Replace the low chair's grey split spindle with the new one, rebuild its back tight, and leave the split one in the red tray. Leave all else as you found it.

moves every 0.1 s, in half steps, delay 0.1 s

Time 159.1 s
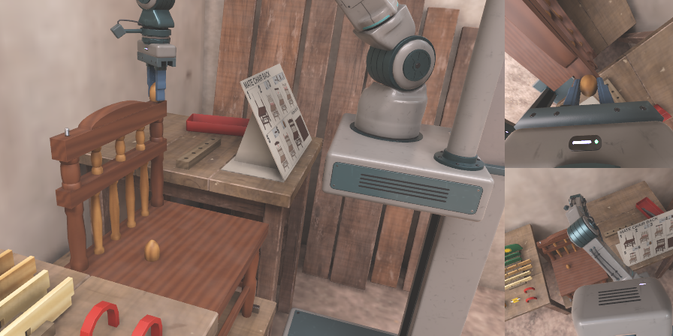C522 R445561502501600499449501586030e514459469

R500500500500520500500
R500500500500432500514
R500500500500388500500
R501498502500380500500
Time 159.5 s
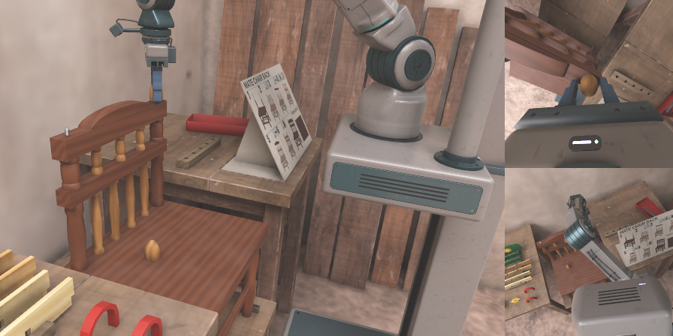C522 R446561502501600499464501593044e514460468

R500498500500380500500
R498500501500382500500
R500500500500382500500
R500498500500380500500
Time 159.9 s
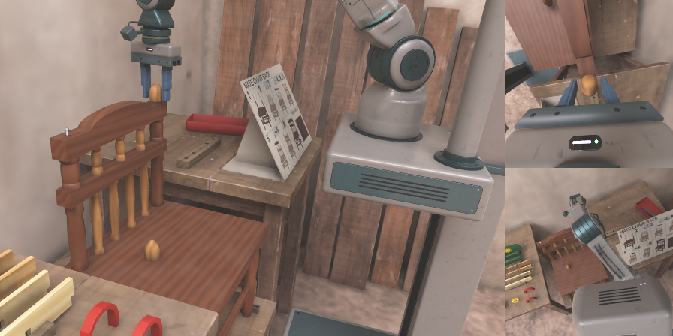C522 R446561502501600500409501541044e516457476

R500500500500380500500
R500500500499382498500
R500500500499382498500
R500500500500380500500
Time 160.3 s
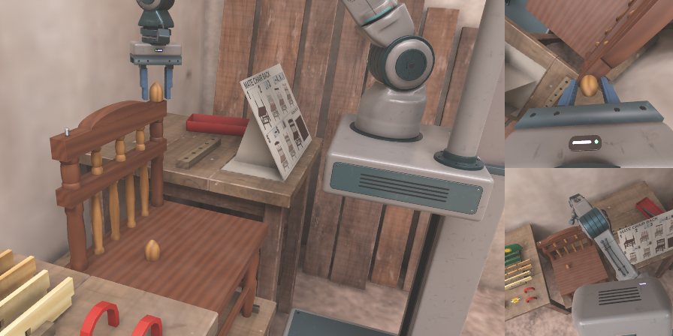C522 R445561502501600500417501445044e517455484

R501500502500380500500
R501500502500382500500
R500498500500382500500
R500500500500380500500
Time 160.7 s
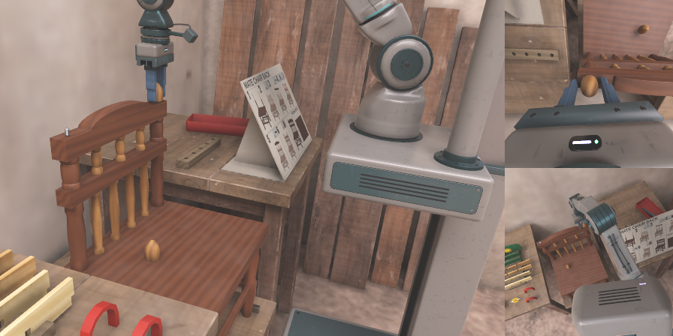C522 R446561502501600500480500402044e518454492

R500500500500380500500
R500500500499382498500
R500500500499382498500
R500500500500380500500e502504529
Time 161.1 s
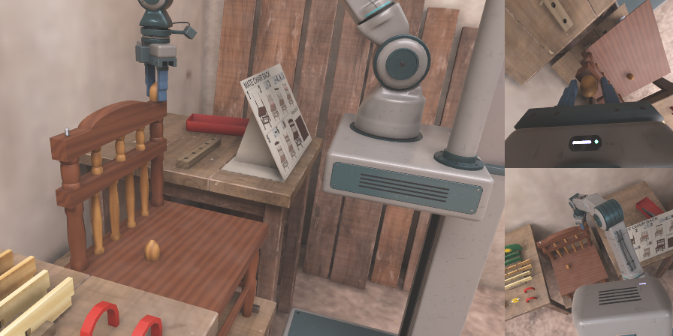C522 R446561502501600500572499431044e519455500

R500500500500380500500
R500500500500382500500
R501500502500382500500
R501500502500380500500
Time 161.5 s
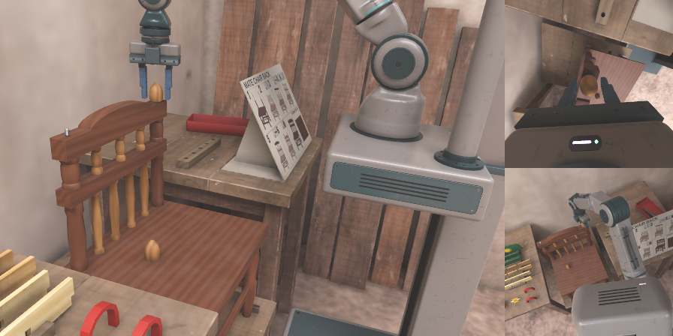C522 R445561502501600500600499502044e520456507

R500500500500380500500
R500500500500390500500
R500500500498432501500
R500500500498476501500
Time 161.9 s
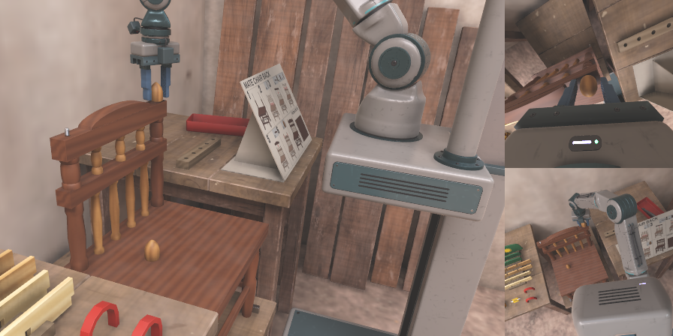C522 R445561502501600500553500585044e521458514

R500500500500496500500
hold
R499500498500508500482
R500500500500550500500
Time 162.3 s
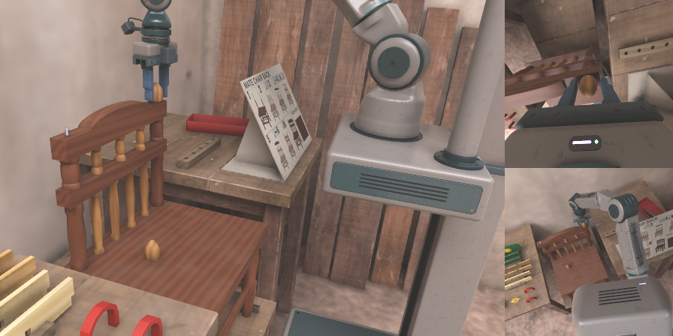C522 R445561502501600500543500590044e521458516

R500500500500596500500
R500500500500616500500
R500500500500620500500
R500500500500620500495
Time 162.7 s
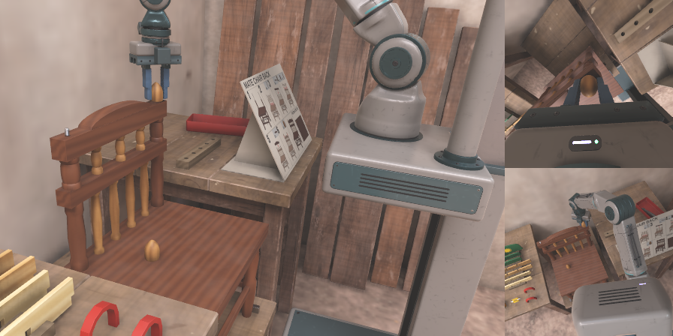C522 R445561502501600499580500560031e520457510

R500500500500618500500
R500500500500618500500
R500500500500620500500
R500500500500620500500
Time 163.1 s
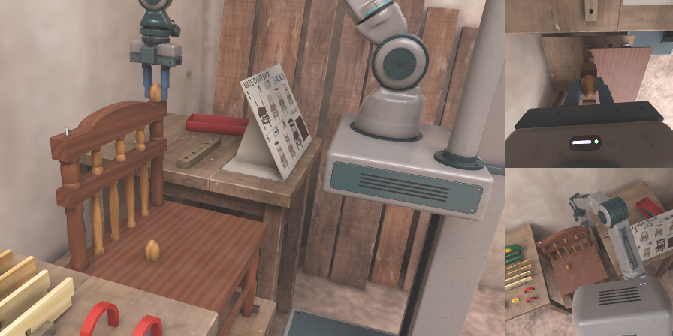C522 R445561502501600499594499465030e520455503

R500500500500620500500
R500500500500620500500
R500500500500618500500
R500500500500618500500
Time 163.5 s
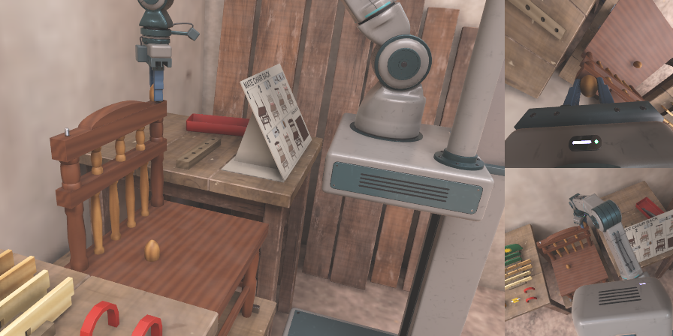C522 R446561502500600499530499405030e519454495

R500500500500620500500
R500500500500620500500
R500500500500620500500
R500500500500618500500
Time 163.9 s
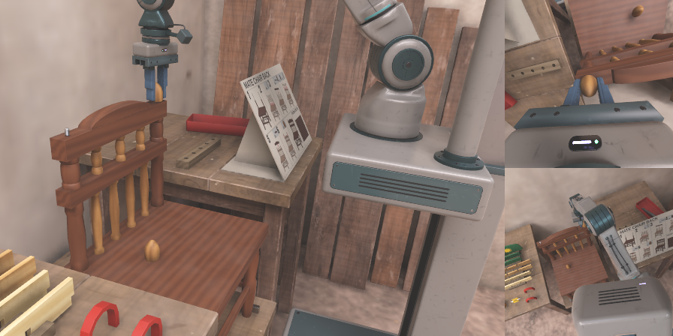C522 R445561502501600500454500411030e518454487

R500500500500618500500
R501500502500620500500e492510458
R501500502500620500500
R501500502500620500500
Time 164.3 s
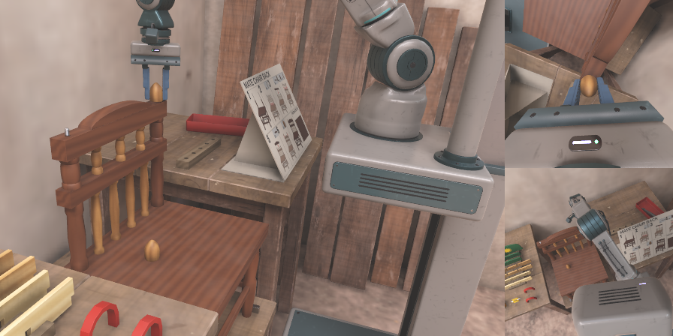C522 R445561502501600499400501491030e516456479

R501500502500620500500
R501500502500618500500
R501500502500618500500
R503500501499620498500
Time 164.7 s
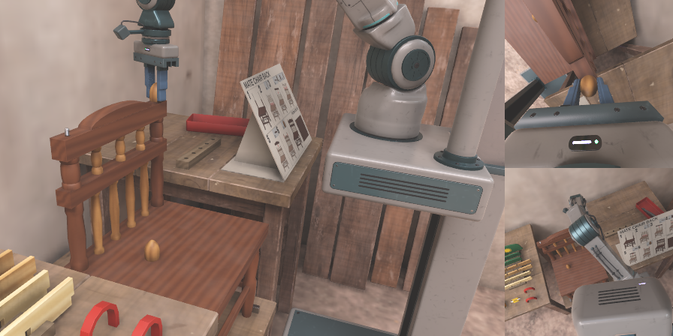C522 R445561502500600499431501572030e515458471

R503500501499604498508
R503500501502520499500
R502500499502430499514
R500500500500388500500
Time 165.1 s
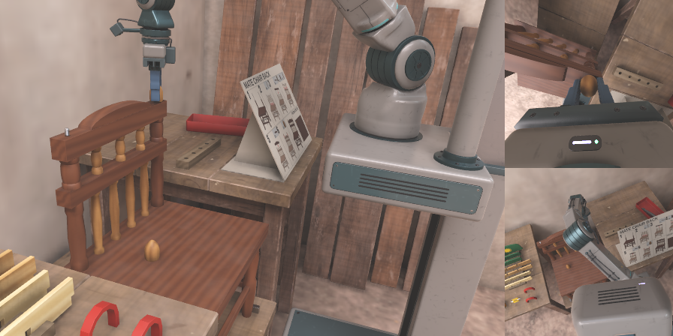C522 R445561502501600500483501599031e514461466

R498500501498380501500
R500500500500380500500
R500498500500380500500
R502500499500380500500
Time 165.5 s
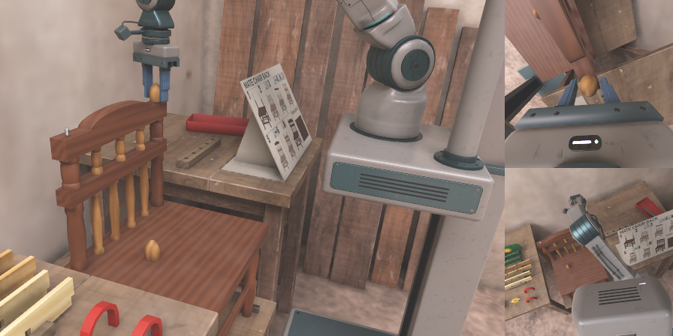C522 R445562502501600499420501560044e515457474

R501500502500382500500
R501500502500382500500
R500498500500380500500
R500500500500380500500
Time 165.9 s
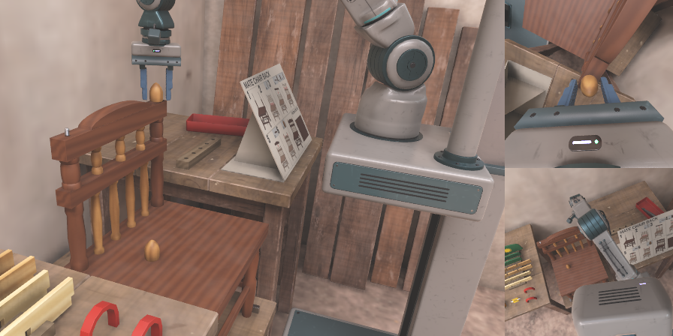C522 R446562502501600500403500475044e517455482

R500500500500382500500
R500500500499382498500
R500500500500380500500
R498500501500380500500
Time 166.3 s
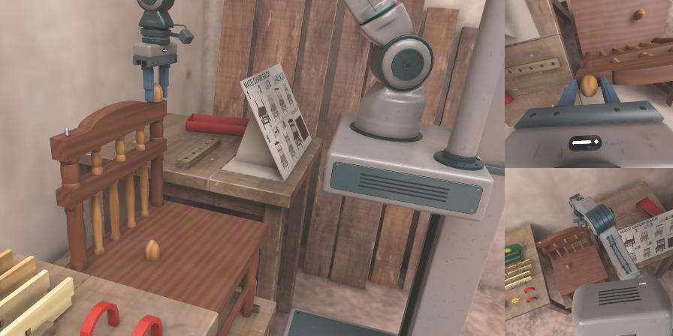C522 R446561502501600499469500405044e518454490

R500498500500382500500e503500527
R500500500500382500500
R500500500500380500500
R501500502500380500500
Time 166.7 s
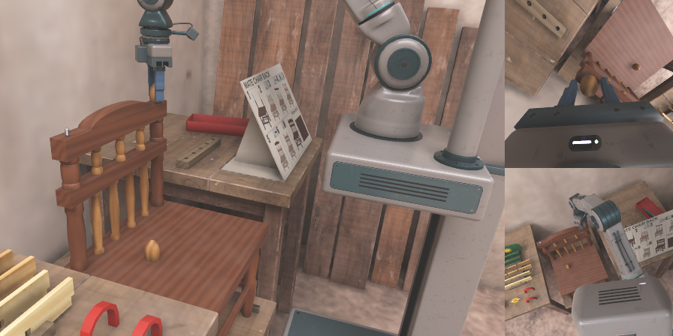C522 R445561502501600499555499417044e519454497

R501500502500382500500
R502500499500382500500
R500500500500380500500
R500500500500380500500
